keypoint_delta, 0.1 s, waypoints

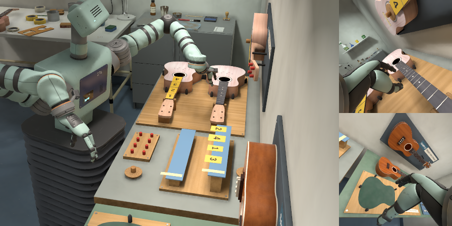R -236 648 930, 0 100 0, 76 0 -65, 81, tips 13 -10 103, 18 89 104, 3 90 105. L 218 796 1722, 26 96 8, -30 16 -94, 16, tips 13 -32 104, 18 -85 105, 5 -37 59. Base. Camera 934, 1 49 87, 100 -2 0

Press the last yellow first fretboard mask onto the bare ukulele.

R498500502500500500500500500 L495500490498501495502499505t500509500i495507500m500500504 B500500500
